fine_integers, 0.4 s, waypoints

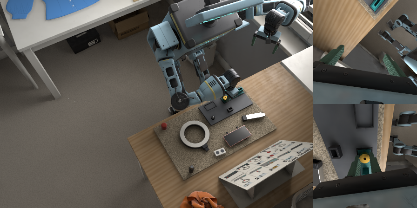R 408 -16 804, 0 -1 -100, -99 -16 0, 25. L 342 239 1040, 0 0 -100, -86 -50 0, 110. Base. Camera 1039 -736 2267, -47 20 -86, 47 88 -5
40772,-1586,80362,23933,-20295,83,2502,34231,23905,104042,-27215,15660,-47,11000,0,0,0

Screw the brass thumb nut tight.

40773,-1586,80362,23978,-20243,84,3902,34256,23895,104045,-27215,15659,-45,11000,-13,2,0
